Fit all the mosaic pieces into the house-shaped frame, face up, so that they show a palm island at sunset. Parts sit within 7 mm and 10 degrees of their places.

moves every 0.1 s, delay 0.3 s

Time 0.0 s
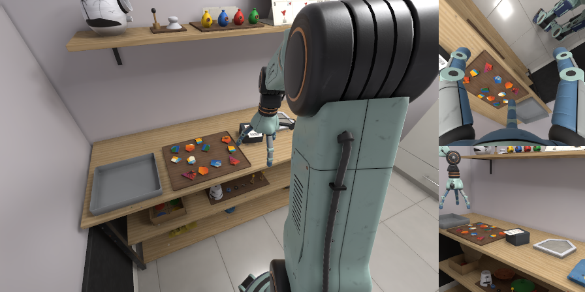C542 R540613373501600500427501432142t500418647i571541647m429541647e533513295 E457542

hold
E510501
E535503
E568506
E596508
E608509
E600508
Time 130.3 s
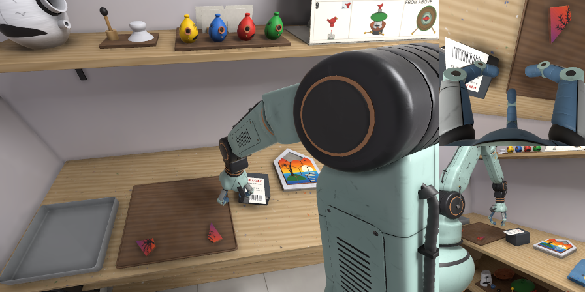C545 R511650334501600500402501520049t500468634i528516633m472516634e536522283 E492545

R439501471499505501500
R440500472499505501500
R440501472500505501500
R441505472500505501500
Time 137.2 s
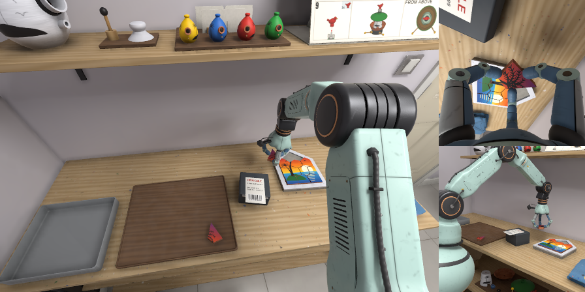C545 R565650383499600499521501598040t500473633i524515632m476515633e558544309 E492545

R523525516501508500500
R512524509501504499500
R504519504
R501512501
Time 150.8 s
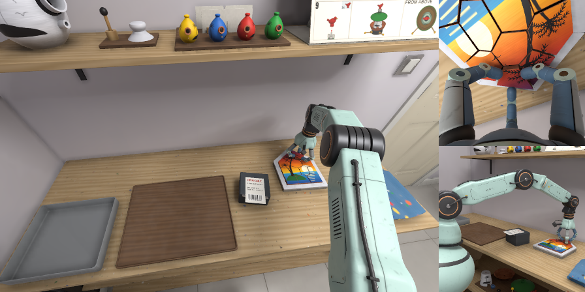C545 R599668399500600500442500581035t500475632i522512633m477513633e576574322 E492545

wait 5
Rt500503498i495497497m505498497
Rt500499500i499500500m501500500
Rt500498500i502501500m498501500
Rt500497500
Rt500498500i503502500
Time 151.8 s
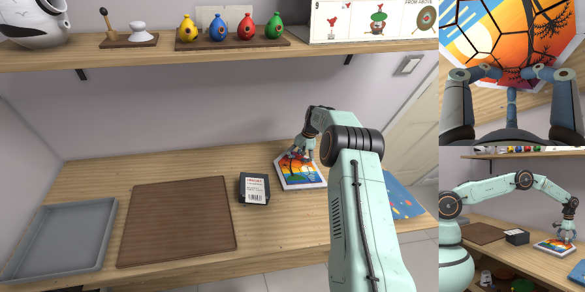C545 R599669399500600500442500581035t500475632i522512633m477513633e576574322 E492545

Rm499501500
R500497500
R500491500
R500481500
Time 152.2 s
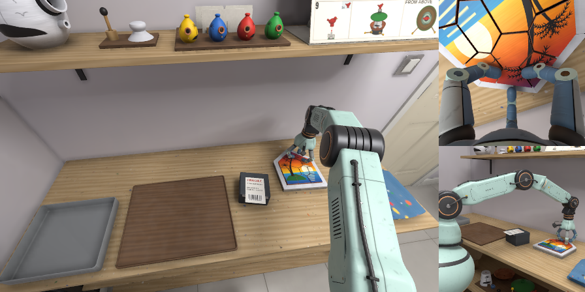C545 R599669399500600500442500581039t500472632i523513633m476513633e576574322 E492545

R500472498
R499464493t500495503i510505508m490506508
R498461485t500486511i518510513m482511513
R497460476t500471513i525514511m475515511
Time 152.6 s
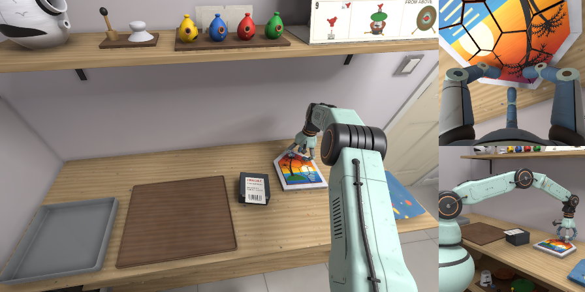C545 R599665399500600500442500581041t500472632i524514633m476514633e576572321 E492545

R496464468t500464510i530518506m470517506
R496471462t500461504i531518502m469518502
R496481460
R496490463t500485499
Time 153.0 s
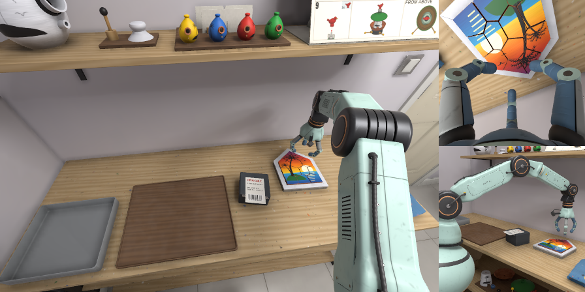C545 R599648393500600501442500581074t500458642i540523645m460523645e574556315 E492545

R497496468
R497500477
R498500486
R499500494
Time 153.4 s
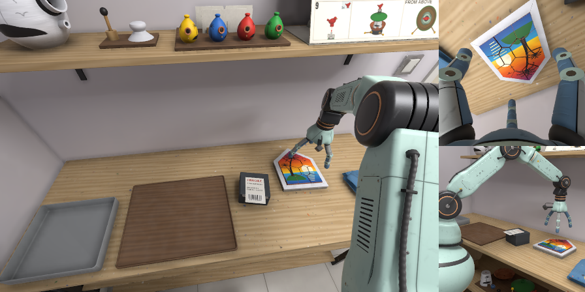C545 R597639376500600501442499581142t500419647i571541647m429541647e571538303 E492545

R500500498
hold
hold
hold
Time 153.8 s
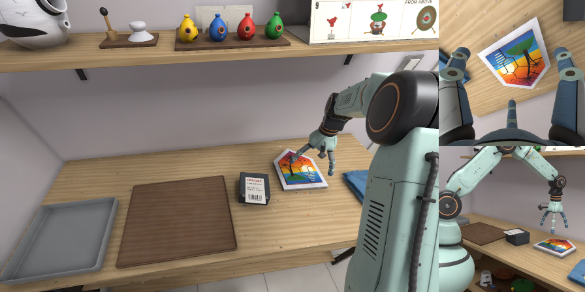C545 R596639369500600500442500581142t500418647i571541647m429541647e570534298 E492545

hold
hold
hold
hold
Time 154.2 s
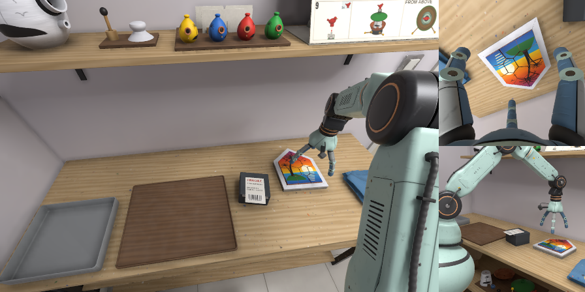C545 R596639369500600500442500581142t500418647i571541647m429541647e570534299 E492545

hold
hold
hold
hold
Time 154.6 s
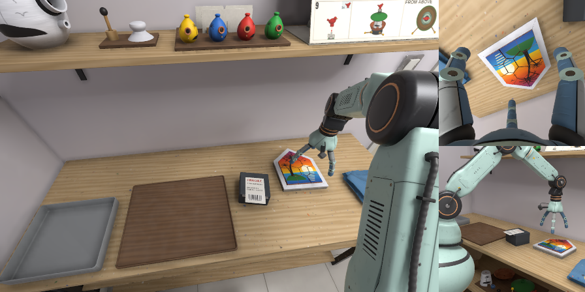C545 R596639369500600500442500581142t500418647i571541647m429541647e570534299 E492545

done
